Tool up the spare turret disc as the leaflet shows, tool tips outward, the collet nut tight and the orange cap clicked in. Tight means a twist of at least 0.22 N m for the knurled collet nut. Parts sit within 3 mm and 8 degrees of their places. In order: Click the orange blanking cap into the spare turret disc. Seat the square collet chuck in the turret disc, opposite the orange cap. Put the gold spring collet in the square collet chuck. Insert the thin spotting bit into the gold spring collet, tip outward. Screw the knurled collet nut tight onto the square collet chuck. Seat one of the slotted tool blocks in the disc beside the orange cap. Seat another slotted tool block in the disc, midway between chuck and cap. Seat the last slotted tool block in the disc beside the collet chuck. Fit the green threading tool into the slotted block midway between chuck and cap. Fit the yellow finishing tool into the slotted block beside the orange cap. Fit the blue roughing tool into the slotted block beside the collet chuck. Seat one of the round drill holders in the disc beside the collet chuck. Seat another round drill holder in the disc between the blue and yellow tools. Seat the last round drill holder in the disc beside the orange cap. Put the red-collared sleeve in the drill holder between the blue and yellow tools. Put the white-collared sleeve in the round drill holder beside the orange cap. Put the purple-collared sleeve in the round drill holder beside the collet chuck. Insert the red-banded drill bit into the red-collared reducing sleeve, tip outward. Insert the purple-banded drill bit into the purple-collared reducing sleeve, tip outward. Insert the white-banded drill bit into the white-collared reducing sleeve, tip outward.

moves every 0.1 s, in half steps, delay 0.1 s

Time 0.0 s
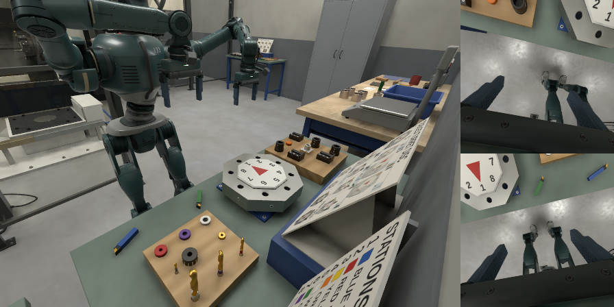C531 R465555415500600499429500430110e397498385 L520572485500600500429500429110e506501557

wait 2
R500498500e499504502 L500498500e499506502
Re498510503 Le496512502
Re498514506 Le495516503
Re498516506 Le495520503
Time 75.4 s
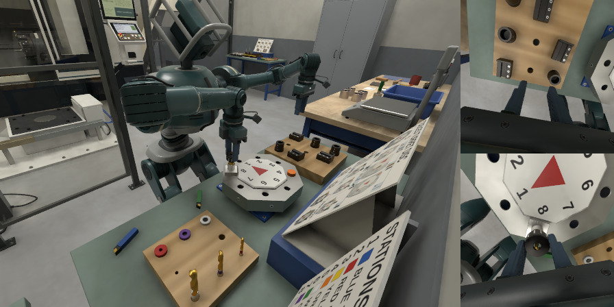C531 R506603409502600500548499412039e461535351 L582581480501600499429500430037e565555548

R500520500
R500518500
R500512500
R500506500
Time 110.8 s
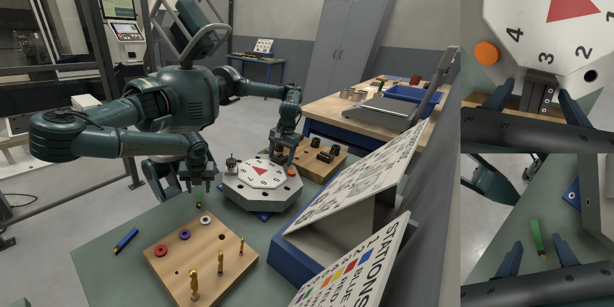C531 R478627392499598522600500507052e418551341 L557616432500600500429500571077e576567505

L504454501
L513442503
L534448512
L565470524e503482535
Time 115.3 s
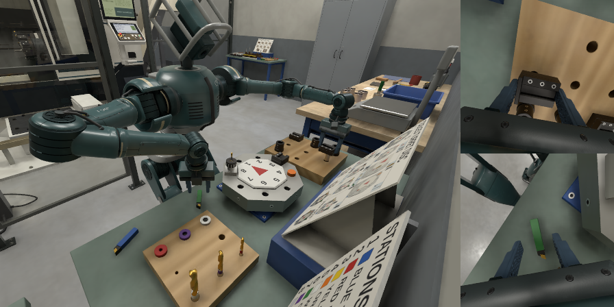C531 R478627392499598522600500507052e418551341 L614610454499600499427500569063e575563519

L426450433500436500500e503476461
L412468422500426500500e503488448
L408480416500422500500e499492443
L407484415500422500500e497492433
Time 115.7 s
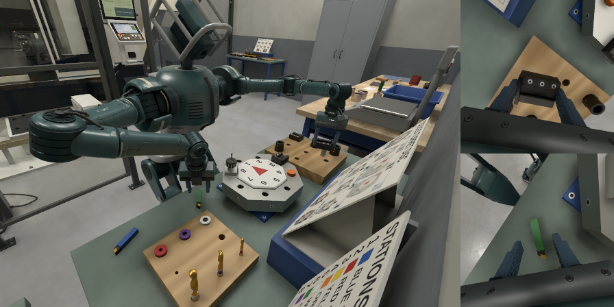C531 R478627392499598522600500507052e418550341 L600600441500600499405500530063e576559511

L405486417500422500500e493492425
L405484417499422502500e489488424
L407484418499422502500e484488418
L408484416500422500500e476486414
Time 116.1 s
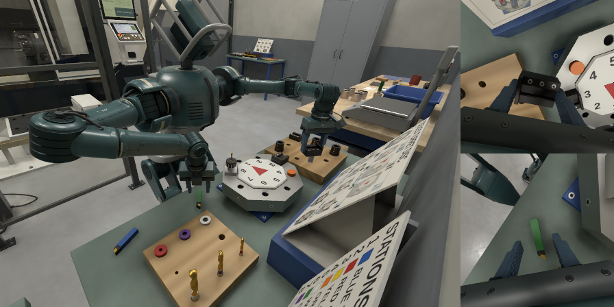C531 R478627392499598522600500507052e418551341 L580597422500600500404500473063e575557496

L408486416500422500500e470488412
L407486415500422500500e462486410
L405484417498422499500e455482413
L407488418500422500500e448488418
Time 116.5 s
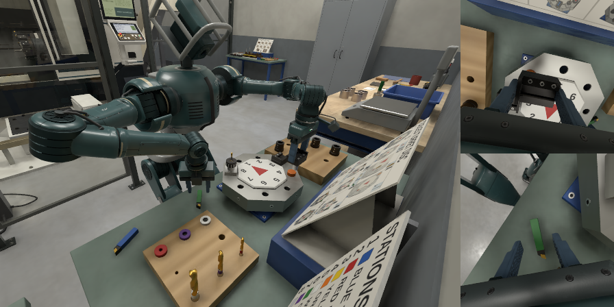C531 R478627392499598522600500507052e418550341 L560595403500600500434500425063e569555476

L410490418499422502500e439490413
L418502427498432499500e441496430
L434516442498448499500e450504444
L454524461500466500500e463508463
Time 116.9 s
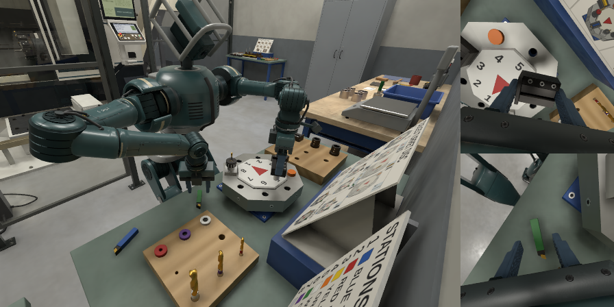C531 R478628392499598522600500507052e418551341 L541594386500600500484500401063e557553458

L478526480500484500500
L493520492
L498510499
L499504502
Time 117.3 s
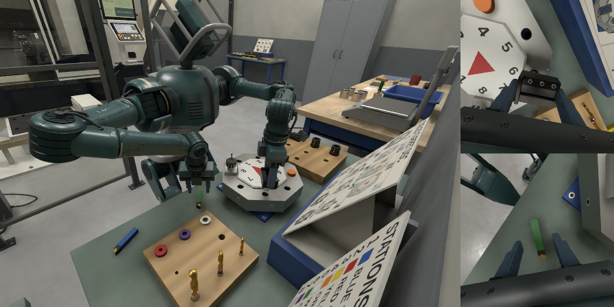C531 R478628392499598522600500507052e418551341 L535600380500600500500500400063e551555452

hold
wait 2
L500496500
hold
L500504500
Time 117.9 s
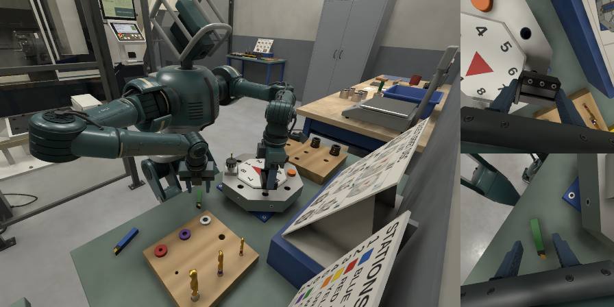C531 R478627392499598522600500507052e418551341 L535601380500600500499500400063e552556452

L500512500500498500500
L499518502
L499518502
L500528500
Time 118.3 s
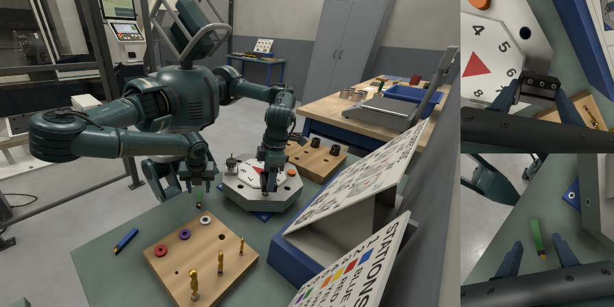C531 R478627392499598522600500507052e418551341 L535605380500600500500500400063e552558453

L500536500
L500532500
L500524500
L500514500
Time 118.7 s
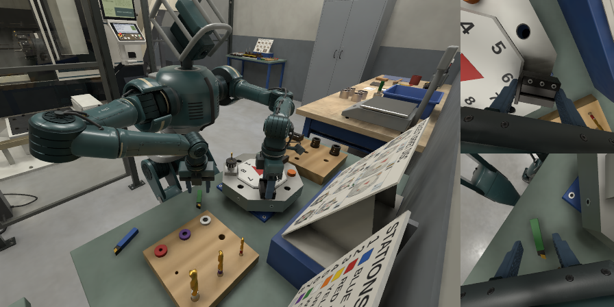C531 R478627392499598522600500507052e418551341 L535612380500600500500500400063e552561453

L500506500
L500500500
hold
hold
